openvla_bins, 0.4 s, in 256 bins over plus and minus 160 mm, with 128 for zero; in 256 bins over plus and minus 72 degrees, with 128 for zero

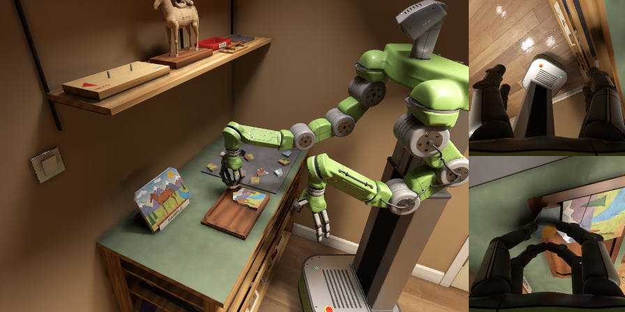R -15 122 1338, -4 87 49, 79 33 -51, 27, tips 18 -21 146, 18 22 147, -18 5 142, -18 -6 142. L 275 251 1076, -1 85 52, -50 -45 73, 126, tips 18 74 147, 18 -74 147, -18 -74 147, -18 74 147. Base. Camera 1680, 1 -85 -52

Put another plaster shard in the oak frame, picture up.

128 135 127 128 126 126 24 128 128 128 128 128 128 128 128 128 128 128 128 128 128 128 128 128 128 255 128 128 128 128 128 128 128 128 128 128 128 128 128 128 128
